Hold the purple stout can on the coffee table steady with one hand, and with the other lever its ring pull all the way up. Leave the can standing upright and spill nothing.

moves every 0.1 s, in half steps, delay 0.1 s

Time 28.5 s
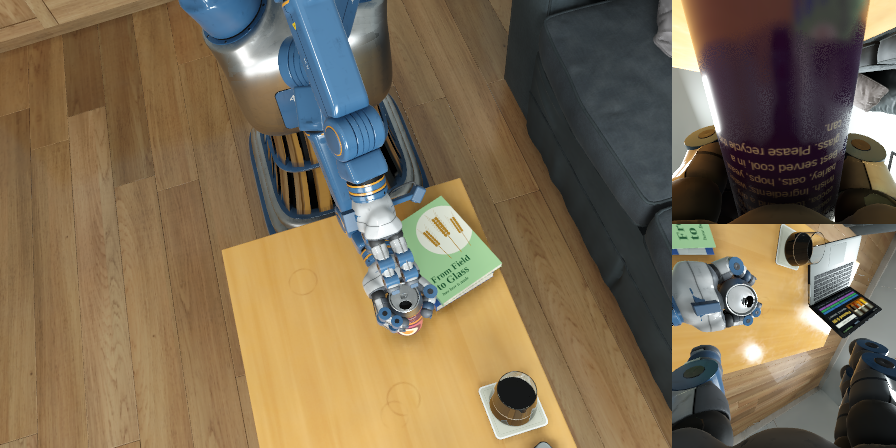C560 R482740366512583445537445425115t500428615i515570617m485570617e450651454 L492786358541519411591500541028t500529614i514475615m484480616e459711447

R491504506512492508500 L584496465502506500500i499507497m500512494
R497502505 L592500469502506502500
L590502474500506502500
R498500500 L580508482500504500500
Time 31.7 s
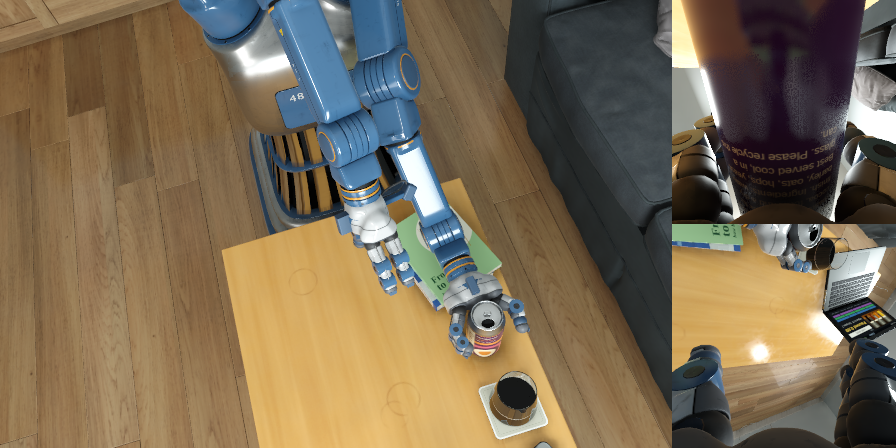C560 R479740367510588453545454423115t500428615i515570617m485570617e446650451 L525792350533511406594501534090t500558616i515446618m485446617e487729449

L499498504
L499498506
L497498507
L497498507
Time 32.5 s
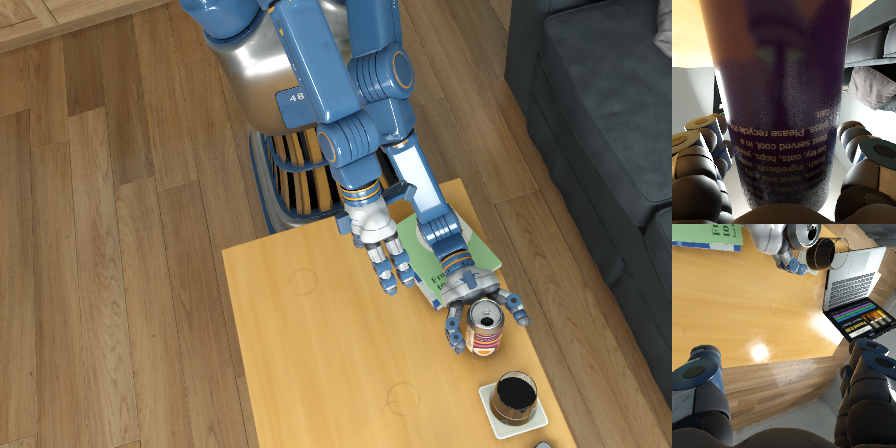C560 R479740367510588453545454423115t500428615i515570617m485570617e446650451 L524791353533512406594500533101t500563616i515439617m485439617e484724448

L490464529504500501500
L484458540504500501500
L479456554504500501500
L477458561504500501500
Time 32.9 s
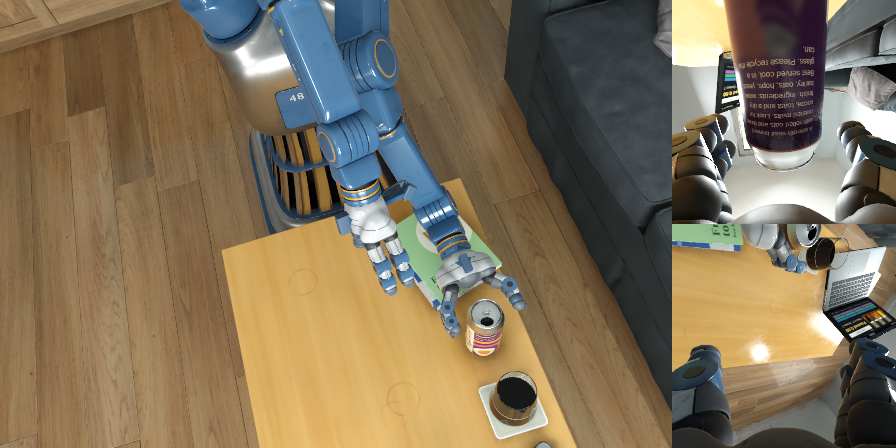C560 R479740367510588454545454423115t500428615i515570617m485570617e446650451 L522783359533515407594500533101t500563616i515439617m485439617e477711444

L479466560504500501500
L484476547
L490486529502500502500
L495494513
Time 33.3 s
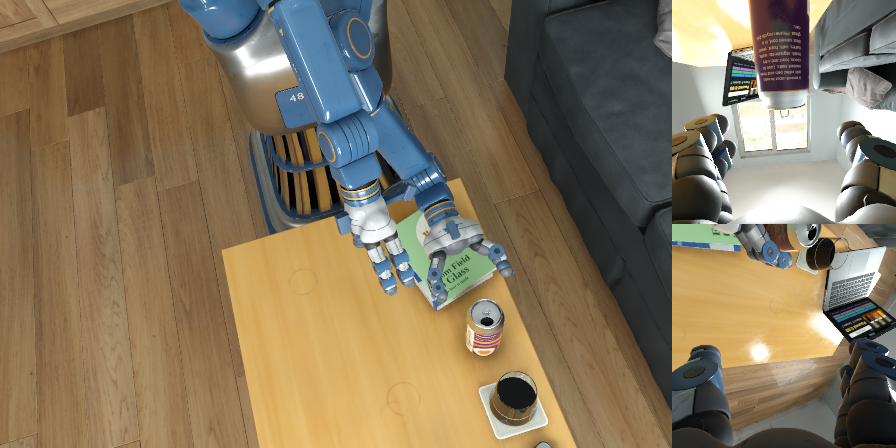C560 R479740367510588453545454423115t500428615i515570617m485570617e446650451 L518776372532518407594500533101t500563616i515439617m485439617e469698443

hold
L500498502
hold
hold
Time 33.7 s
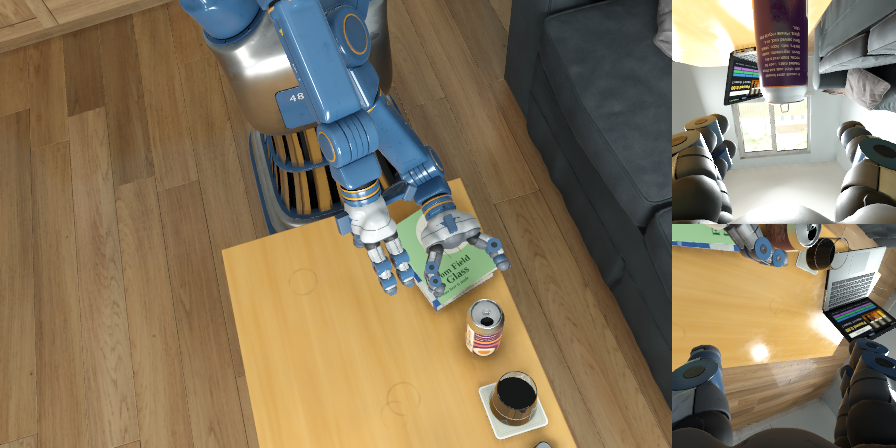C560 R479740367510588453545454423115t500428615i515570617m485570617e446650451 L517775373532519407594500533101t500563616i515439617m485439617e468697443

hold
hold
hold
hold
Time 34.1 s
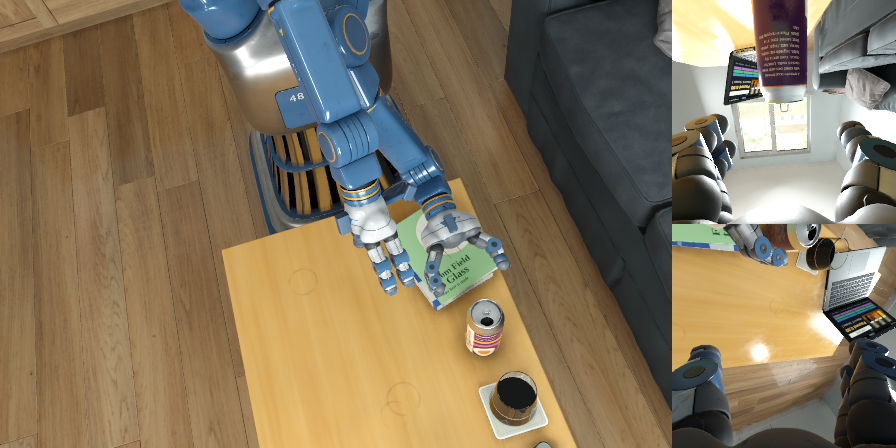C560 R479740367510588453545454423115t500428615i515570617m485570617e446650451 L517775373532519407594500533101t500563616i515439617m485439617e468697443

hold
hold
hold
hold
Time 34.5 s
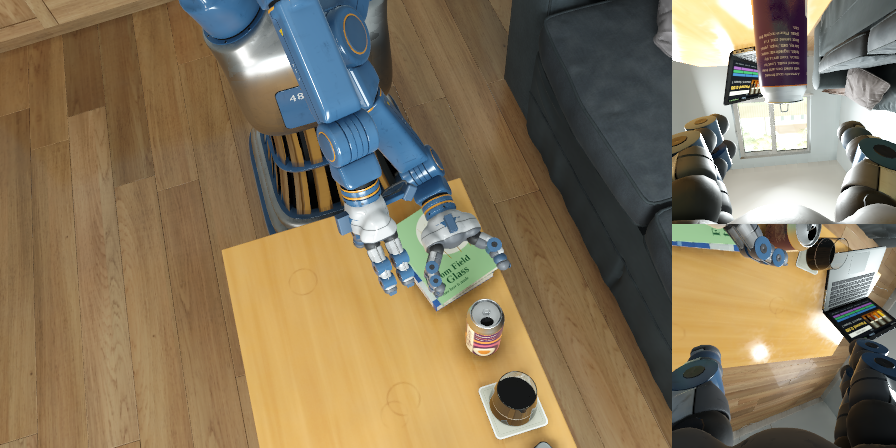C560 R479740367510588453545454423115t500428615i515570617m485570617e446650451 L517775373532519407594500533101t500563616i515439617m485439617e468697443

hold
hold
hold
hold
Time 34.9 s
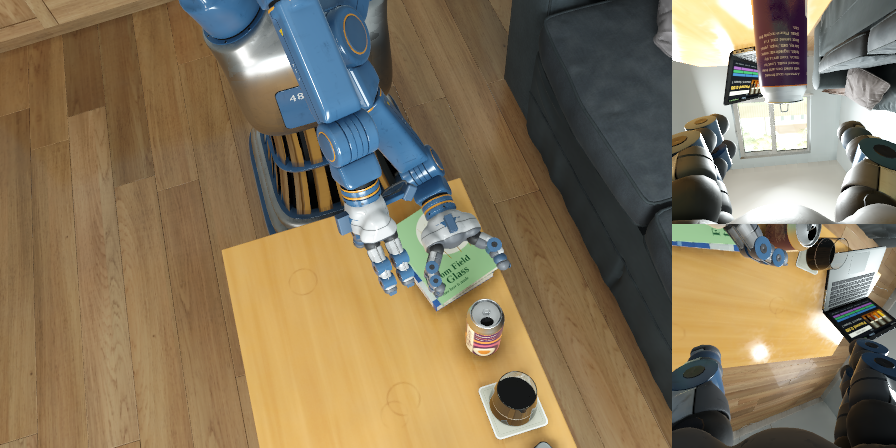C560 R479740367510588453545454423115t500428615i515570617m485570617e446650451 L517775373532519407594500533101t500563616i515439617m485439617e468697443

done
